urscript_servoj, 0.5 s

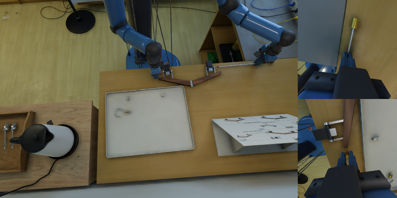R joints -6 -13 129 0 -109 -56, 358 -185 49, 10 1 -99, 88 -47 9, 13. L joints 18 35 58 0 -93 44, 614 386 14, 0 0 -100, 88 -47 0, 4. Torso joints 666. Base. Camera 700 -437 897, -27 16 -95, 54 84 -2
servoj([-0.1076, -0.2307, 2.2463, 0.0015, -1.9107, -0.9781]) # right
rq_move(221) # right
servoj([0.3090, 0.6166, 1.0145, -0.0012, -1.6258, 0.7729]) # left
rq_move(245) # left
set_torso([0.666])
set_base([0.000, 0.000, 0.0000])

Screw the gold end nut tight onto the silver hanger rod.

servoj([-0.1066, -0.2158, 2.2021, 0.0028, -1.9239, -0.9784]) # right
rq_move(255) # right
servoj([0.2988, 0.6033, 1.0387, -0.0009, -1.6371, 0.7831]) # left
rq_move(255) # left
set_base([0.000, 0.000, 0.0002])
